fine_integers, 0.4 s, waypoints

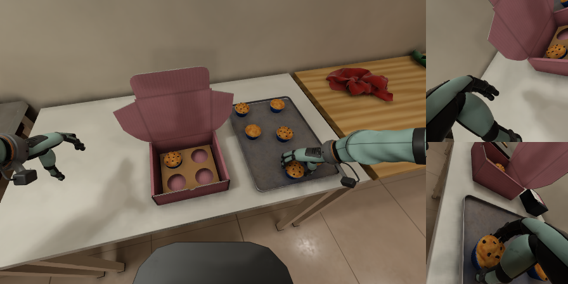R 388 -261 37, 0 0 -100, 48 88 0, 55, tips 13 6 105, 20 74 106, 5 73 105. L 337 344 175, 0 0 -100, -99 13 0, 70, tips 13 2 104, 18 -80 105, 4 -81 105. Base. Head 0 50. Camera 102 0 573, 59 0 -81, 0 -100 0
38781,-26060,3679,-7806,-30395,-1,5509,1310,566,10464,2005,7369,10564,536,7301,10540,33685,34415,17476,20720,-23568,-18,6991,1285,195,10441,1779,-8029,10534,387,-8081,10518,0,0,0,-11,8729

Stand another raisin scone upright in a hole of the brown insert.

39039,-24990,9688,-7805,-30399,-6,3878,1302,914,10465,2002,7187,10566,535,7028,10540,33684,34386,17492,20720,-23568,-14,7020,1288,210,10438,1785,-8033,10532,390,-8099,10518,5,-3,0,-8,8726
